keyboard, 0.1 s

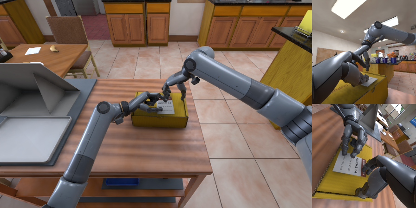R 89 447 499, 13 99 -2, -92 13 37, 55, tips 17 11 124, 27 82 124, 6 82 124, -16 83 121. L 19 442 425, 88 48 -2, -37 65 -66, 7, tips 18 -39 123, 27 -80 125, 6 -45 65, -14 -43 58. Base. Head 0 45. Camera 1398, 0 71 71, 100 0 0

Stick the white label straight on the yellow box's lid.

R> z3 L> f3
